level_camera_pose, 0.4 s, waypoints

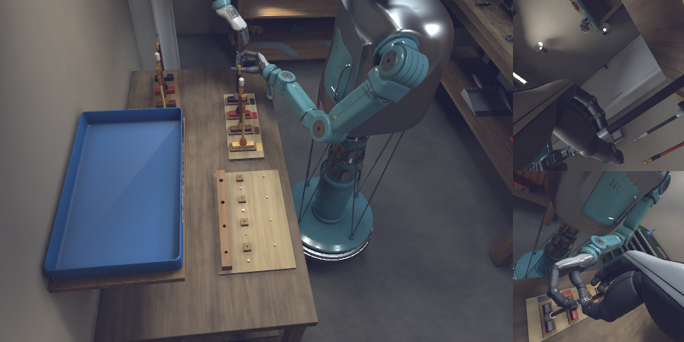R -37 823 1261, 0 100 -1, 71 -1 -71, 30, tips 15 24 125, 24 69 125, 7 69 125. L -40 901 1279, -99 0 15, -15 11 -98, 27, tips 14 3 125, 20 -38 112, 5 -40 109. Base. Camera 1104, 3 77 63, 100 -4 0
R491706565500600499571499429030t500500500i500500500m500500500 L490725570401500515485511402027t500500500i500500500m500500500 B500500500

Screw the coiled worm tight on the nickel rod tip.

R491706565500600500600500507030m500501500 Li501501500
